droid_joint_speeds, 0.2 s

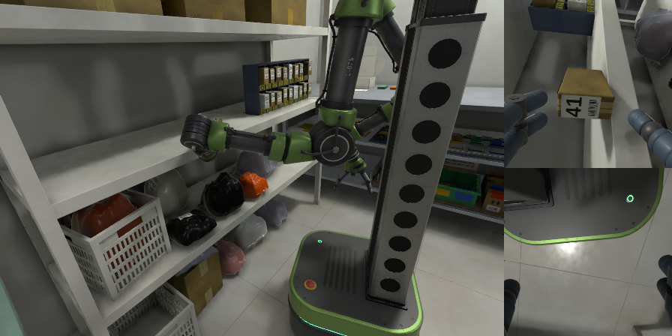R joints -5 -45 100 3 -95 4, 31 -219 525, 0 0 -100, 100 0 0, 126, tips 0 -75 146, 12 74 147, -12 74 147. L joints 19 -1 104 48 -97 -79, 511 137 852, 36 -93 -5, -2 4 -100, 76, tips 0 47 145, 12 -46 146, -12 -46 146. Torso joints 527. Base. Camera 57 877 1114, 36 -84 -41, -93 -37 -6

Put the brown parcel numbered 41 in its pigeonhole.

[0.00, 0.00, 0.00, 0.00, 0.00, 0.00, 0.00, 0.000, 0.000, 0.000, 0.000, 0.000, 0.000, 0.000, 0.000, 0.000, -0.17, 0.17, -0.18, -0.02, 0.00, -0.02, 0.40, 0.000, 0.000, 0.000, 0.000, 0.000, 0.000, 0.000, 0.000, 0.000, 0.000, 0.000, 0.000, 0.00]
